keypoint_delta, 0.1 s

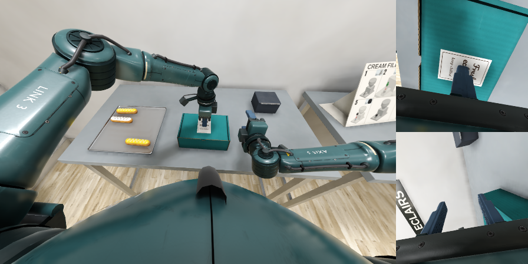R 187 361 357, 8 25 97, -2 97 -25, 60. L 30 431 410, 0 100 0, 9 0 100, 0. Base. Head 4 50. Camera 521, 0 77 64, 100 0 0

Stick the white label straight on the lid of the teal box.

R500500500 L499492492500500499500500499
